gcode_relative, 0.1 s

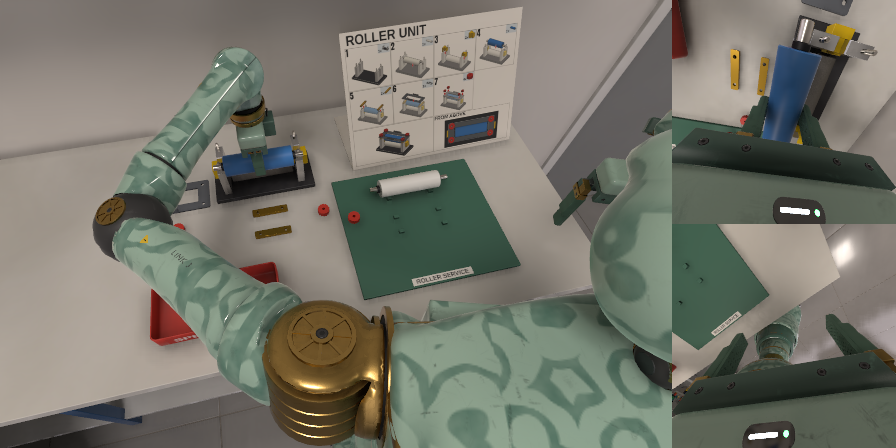R 350 -177 1067, -1 0 -100, -9 -100 0, 110. L 506 420 985, 0 0 -100, 96 29 0, 42. Base. Camera -5 225 1584, 52 3 -85, 7 -100 0

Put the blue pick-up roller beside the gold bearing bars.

T2 G91 G1 X-15.2 Y-4.6 Z-16.0 A0.0 B0.0 C0.0 S32.3
